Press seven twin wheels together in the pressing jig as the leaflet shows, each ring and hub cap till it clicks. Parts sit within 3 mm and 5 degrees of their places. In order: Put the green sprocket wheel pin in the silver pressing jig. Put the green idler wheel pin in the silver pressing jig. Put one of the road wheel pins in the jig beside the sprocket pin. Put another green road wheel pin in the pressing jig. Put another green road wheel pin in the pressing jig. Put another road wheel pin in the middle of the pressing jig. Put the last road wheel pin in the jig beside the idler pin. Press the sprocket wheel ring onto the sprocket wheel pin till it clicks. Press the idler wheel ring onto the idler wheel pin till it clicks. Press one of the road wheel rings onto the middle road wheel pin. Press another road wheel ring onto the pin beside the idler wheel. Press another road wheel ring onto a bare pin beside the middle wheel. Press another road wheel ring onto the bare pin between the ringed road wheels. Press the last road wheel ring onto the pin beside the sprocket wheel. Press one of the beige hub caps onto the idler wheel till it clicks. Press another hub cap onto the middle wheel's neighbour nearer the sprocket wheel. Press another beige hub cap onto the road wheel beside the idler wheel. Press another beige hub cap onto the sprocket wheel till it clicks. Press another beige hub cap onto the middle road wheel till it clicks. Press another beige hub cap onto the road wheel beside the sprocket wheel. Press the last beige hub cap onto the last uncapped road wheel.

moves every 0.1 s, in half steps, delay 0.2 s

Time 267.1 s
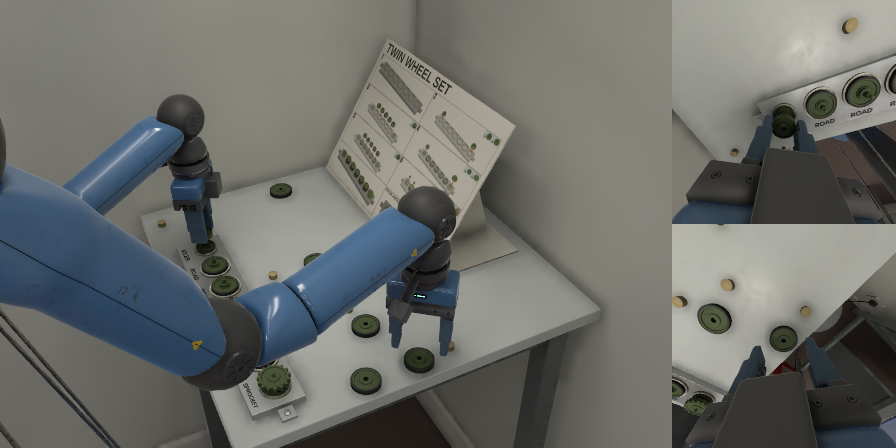C535 R520687430500600499596500472060e458630379 L430684501500600500489500401033e373643447

hold
R498512501 L500504500
R498524501 L500508500
R498530501 L500510500
R500530500 L500510500
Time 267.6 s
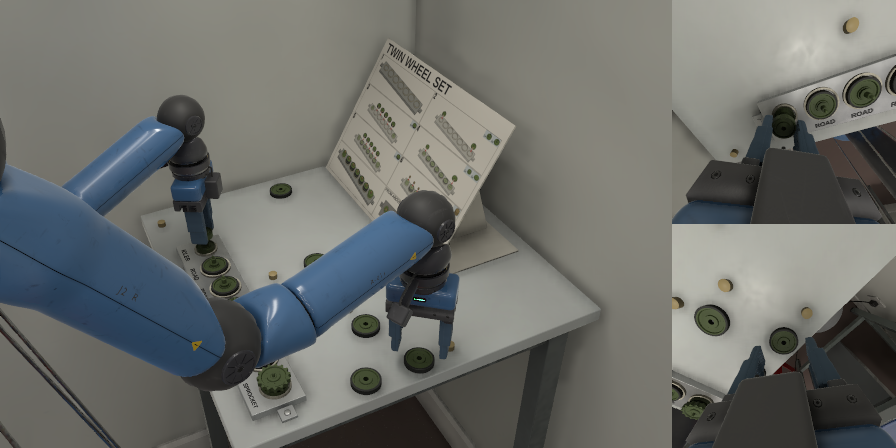C535 R520689430500600499596500472060e458630379 L430685501500600500489500401033e373643447

R500522500 L500510500
R500510500 L499510498
hold
L500508500
R500500500
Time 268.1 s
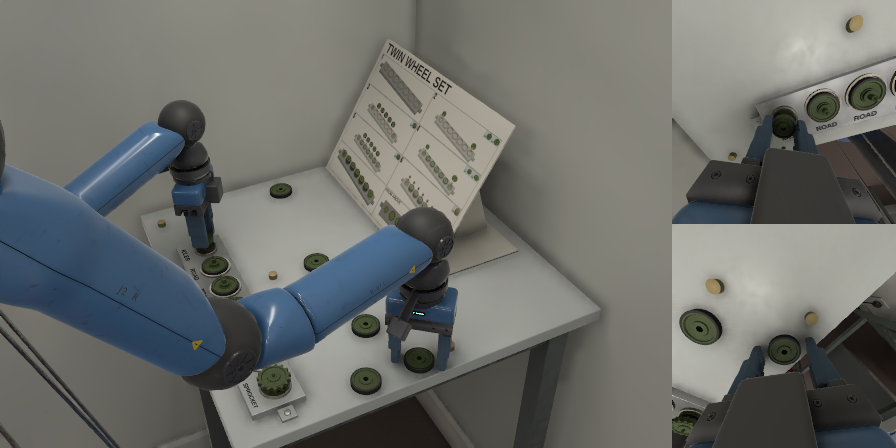C535 R520695430500600500596500472060e458630379 L430687500500600500489500401033e373643447

hold
hold
hold
hold
L500498500
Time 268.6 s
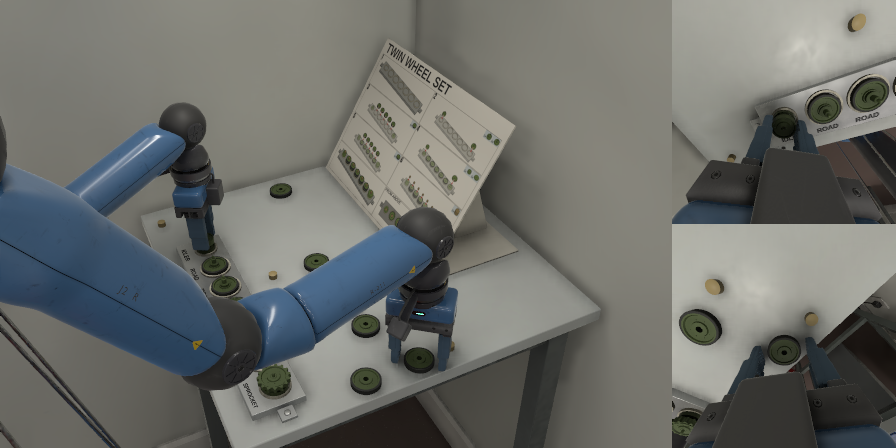C535 R520695430500600500596500472060e458630379 L430688501500600500489500401033e373643447

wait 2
R499498498
R499498498500500500460
R500502500500500500460 L499506498
R500502500500500500460 L499512498
L500514500
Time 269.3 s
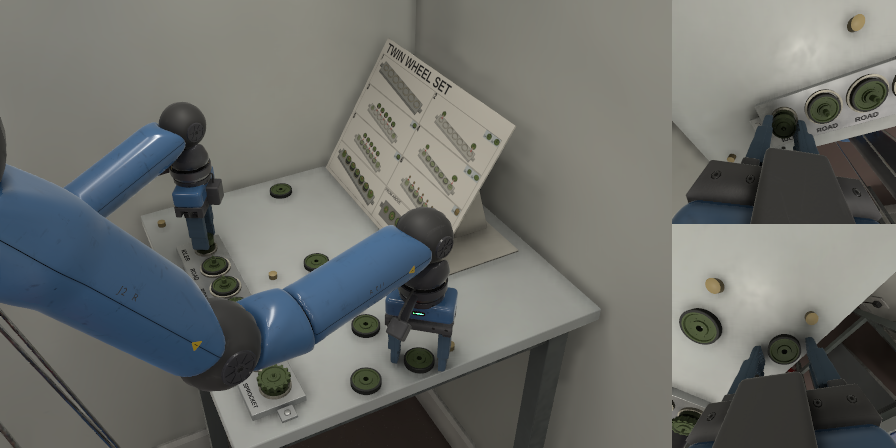C535 R520695430500600500596500472060e458630379 L430688501500600500489500401033e373643447

L500516500
R501502502500500500460 L500518500
R501502502500500500490 L498520501
R501502502500500500490
R501502502500500500490 L500518500498500501511
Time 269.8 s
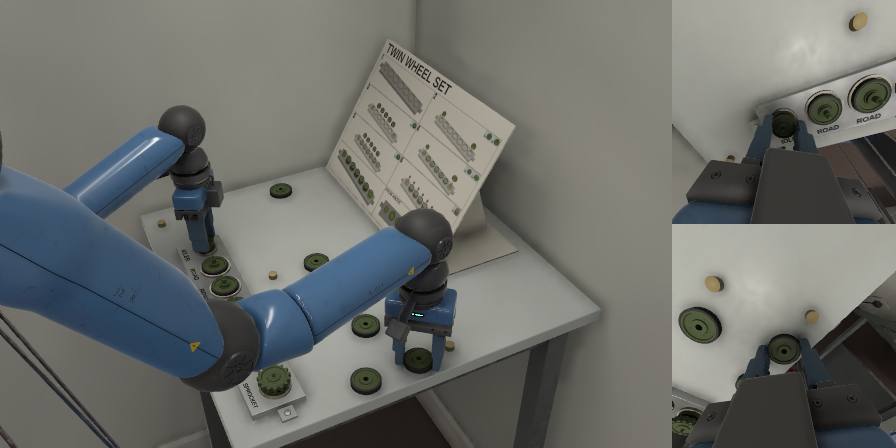C535 R519695429500600500596500472045e458630379 L430689500500600500489500401033e373643446

L500510500
L500502500
L500500500
R501502502 L500496500
hold
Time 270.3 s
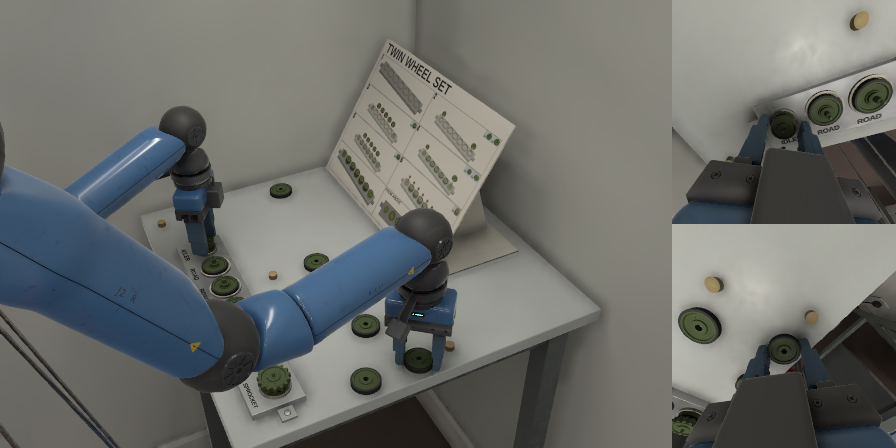C535 R520695429500600500596500472045e458631379 L430689500500600499489499401044e373643446

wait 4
L500500500
hold
hold
R500490500 L501494502
R498474501 L501486502500498500500
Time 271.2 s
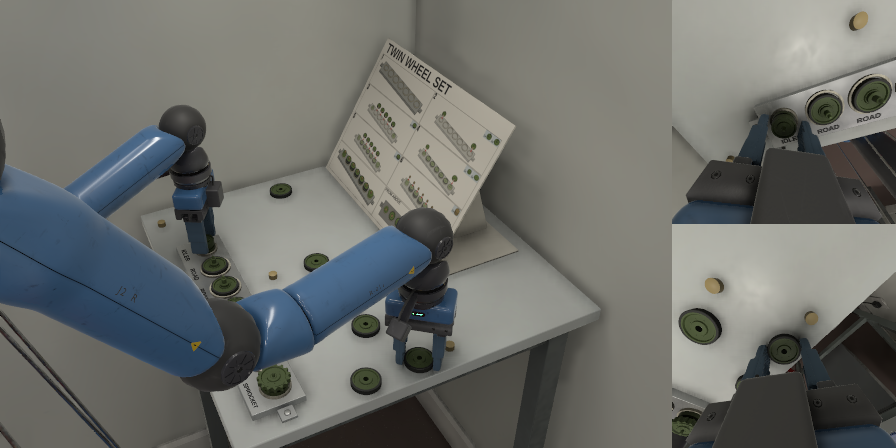C535 R520695430500600500596500472045e458630379 L430689500500600500489500401044e373643446

R492454503 L502476503502496499500
R480444507 L506470508500492500500
R452444519 L517472525500488500500
R422454533 L527478545500486500517
R405474540 L533488553500486500500
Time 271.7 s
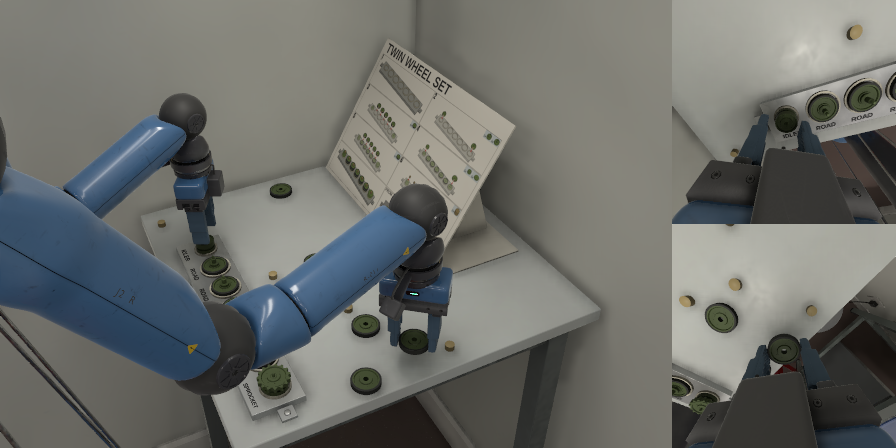C535 R517684431501600500596499472045e457631379 L431684502500600500493500400044e374643448

R399492540 L534494554500486500500
R398500541 L534496554500486500500
R398500541 L536498553500486500500
R396500539 L536498553500484500500
R398500541 L534498554500484500500
